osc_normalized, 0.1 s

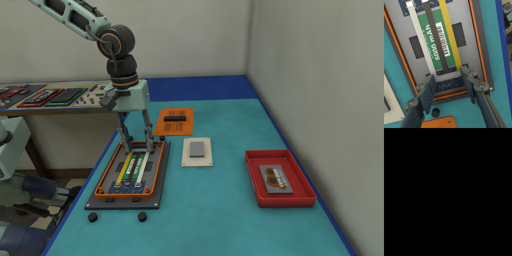R 466 -202 42, 0 0 -100, -91 41 -1, 49. Base. Camera 429 -744 400, 30 80 -52, 93 -38 -4

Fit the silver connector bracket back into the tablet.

[0.000, 0.000, 0.000, 0.000, 0.000, 0.000, 0.35, 0.000, 0.000, 0.000]
